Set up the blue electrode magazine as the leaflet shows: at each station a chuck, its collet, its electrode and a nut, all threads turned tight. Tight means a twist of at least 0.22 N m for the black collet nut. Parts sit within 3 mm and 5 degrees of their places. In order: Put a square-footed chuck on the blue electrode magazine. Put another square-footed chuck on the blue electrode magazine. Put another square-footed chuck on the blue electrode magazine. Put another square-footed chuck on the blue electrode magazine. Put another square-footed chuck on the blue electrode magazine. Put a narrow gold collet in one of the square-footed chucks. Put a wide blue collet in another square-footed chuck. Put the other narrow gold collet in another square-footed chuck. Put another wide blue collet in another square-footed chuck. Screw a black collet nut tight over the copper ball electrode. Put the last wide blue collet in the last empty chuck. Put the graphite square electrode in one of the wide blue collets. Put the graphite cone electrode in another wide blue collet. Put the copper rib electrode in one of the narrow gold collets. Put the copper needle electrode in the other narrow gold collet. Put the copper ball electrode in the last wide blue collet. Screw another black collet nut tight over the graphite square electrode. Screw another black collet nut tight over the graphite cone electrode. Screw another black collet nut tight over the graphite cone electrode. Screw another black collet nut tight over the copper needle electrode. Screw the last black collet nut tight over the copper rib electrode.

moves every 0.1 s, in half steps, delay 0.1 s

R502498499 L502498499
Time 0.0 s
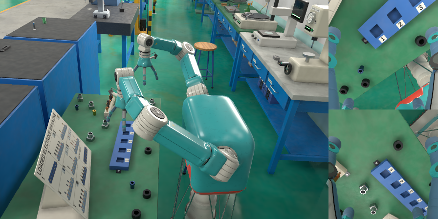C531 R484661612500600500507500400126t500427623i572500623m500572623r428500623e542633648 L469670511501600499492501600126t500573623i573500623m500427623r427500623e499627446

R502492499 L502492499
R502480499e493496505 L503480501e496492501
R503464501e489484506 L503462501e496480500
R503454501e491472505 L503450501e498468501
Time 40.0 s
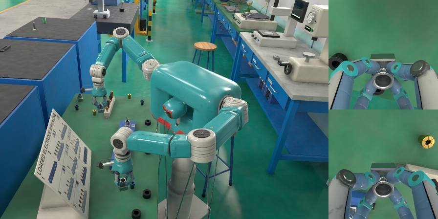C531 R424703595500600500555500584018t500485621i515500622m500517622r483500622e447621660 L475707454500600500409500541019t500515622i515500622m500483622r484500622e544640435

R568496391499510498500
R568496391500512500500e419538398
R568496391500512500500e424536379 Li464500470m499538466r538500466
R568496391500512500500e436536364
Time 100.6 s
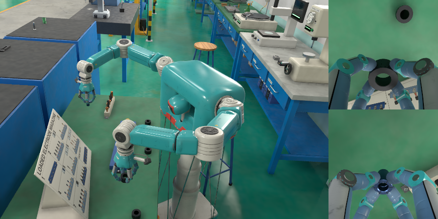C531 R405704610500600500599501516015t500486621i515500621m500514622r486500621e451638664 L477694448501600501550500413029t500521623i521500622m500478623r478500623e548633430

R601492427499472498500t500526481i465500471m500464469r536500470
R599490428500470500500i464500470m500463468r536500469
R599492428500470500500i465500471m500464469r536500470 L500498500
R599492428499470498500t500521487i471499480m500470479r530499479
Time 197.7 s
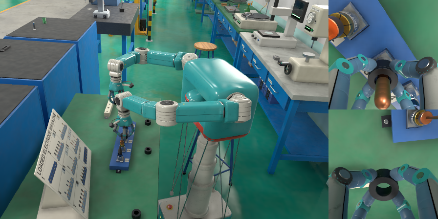C531 R446696603500600500422500438028t500480622i521500622m500522622r479500622e478649667 L465716545500600499400500495028t500520620i521500621m500479621r479500621e516648497

L504498499499612503500
L504498499499612503500
L503498497500612500500
L501498497500612500500
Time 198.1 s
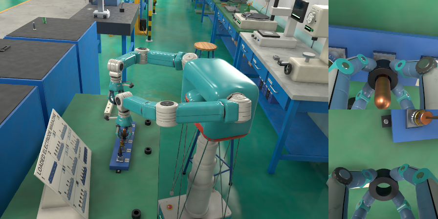C531 R446696603500600500422500438028t500480622i521500622m500522622r479500622e478649667 L465716546499600499429500571028t500520620i521500621m500479621r479500621e516648496

L501498497498610501500
L501498497499610503500
Rt500527482m500463473r534500478 L502498499499612503500
L501498497500612500500
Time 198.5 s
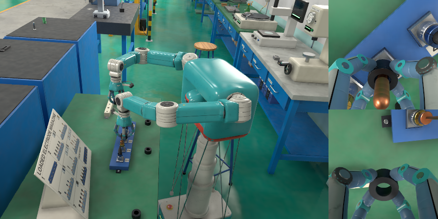C531 R446696603500600500422500438028t500480622i521500622m500522622r479500622e478649667 L465717546499600500504500600028t500520620i521500621m500479621r479500621e516648496

L501498497500612500500
L501498497498612501500
L501498497499612503500
L502498499498612501500
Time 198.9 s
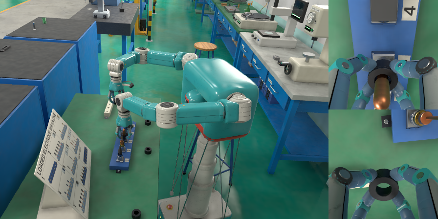C531 R446696603500600500422500438028t500480622i521500622m500522622r479500622e478649667 L465717545500600501577500564028t500520620i521500621m500479621r479500621e516649495

L502498499498612501500
L502496499500612500500
L501496497500612500500
L500498500498604501500
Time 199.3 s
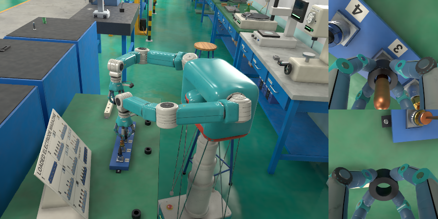C531 R446696603500600500422500438028t500480622i521500622m500522622r479500622e478649667 L465717545500600501599500486028t500520620i521500621m500479621r479500621e516649495

L500498500498566501500
L502496499500524500500
hold
hold
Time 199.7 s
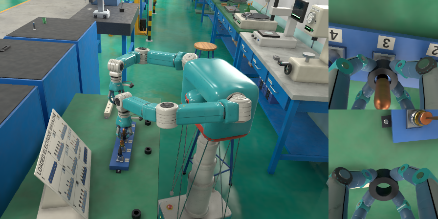C531 R446696603500600500422500438028t500480622i521500622m500522622r479500622e478649667 L465717545501600501580500440028t500520620i521500621m500479621r479500621e516650495

Lt500481489i470500480m500531480r531500480
L502496499500498500500t500493497i488500495m500512495r512500495
Lt500501500i501500500m500499500r499500500
L502498499500492500500t500502500i502500500m500498500r498500500
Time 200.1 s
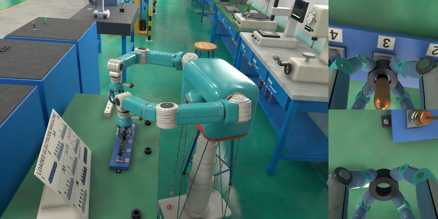C531 R446696603500600500422500438028t500480622i521500622m500522622r479500622e478649667 L465717545501600501581500441030t500521621i522500622m500478622r479500621e516650495

L502498499500454500500t500503500i502500500m500498500r497500500
L502498499500412500500t500503500i502500500m500497500r497500500
L503496501500392500500t500503500i502500500
L501496502500388500500t500501500
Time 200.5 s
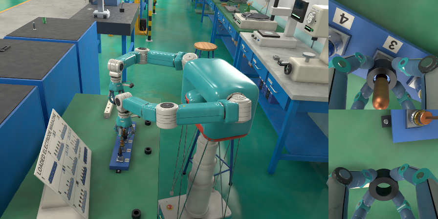C531 R446696603500600500422500438028t500480622i521500622m500522622r479500622e478649667 L465717545500600501598500481037t500524621i525500622m500474622r476500621e516649495

L501496502502386499500i502500500r498500500
L503498501502386499500t500502501i503500500m500498500r497500501
L502498499500386500500t500504502i503500501m500497501r496500501
L502496499500386500500t500505502i503500501m500497501r496500501
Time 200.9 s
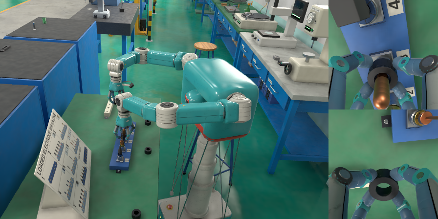C531 R446696602500600500422500438028t500480622i521500622m500522622r479500622e478649667 L465717545500600501580500561040t500526621i527500622m500473622r473500622e516649495

L503496501502386499500i503500501m500497501r497500501
L503496501502386499500t500503501
L503496501500386500500
L501496502500386500500r499500500
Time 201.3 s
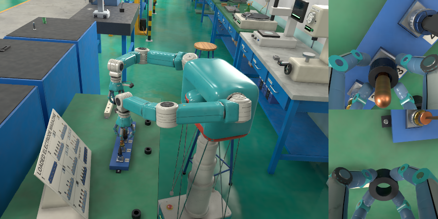C531 R446696602500600500422500438028t500480622i521500622m500522622r479500622e478649667 L465716545500600500507500600048t500530623i530500623m500470623r470500623e516648495

L501498502500388500500
L502498499500388500500
L502498499500386500500
L503496501502386499500
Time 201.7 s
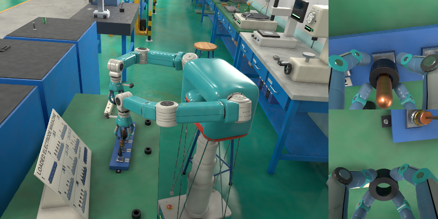C531 R446696603500600500422500438028t500480622i521500622m500522622r479500622e478649667 L465717545500600499430500572048t500531623i531500623m500469623r469500623e516648496

L503496501502386499500
L503496501500386500500
L503496501500386500500
L501496502500388500500
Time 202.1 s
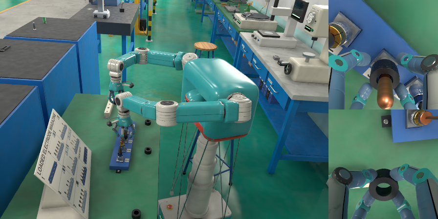C531 R446696602500600500422500438028t500480622i521500622m500522622r479500622e478649667 L465716545500600499400500495048t500531623i531500623m500469623r469500623e516647496

L500496500500388500500e502506499
L502498499502394499500
L503498501502432499500
hold
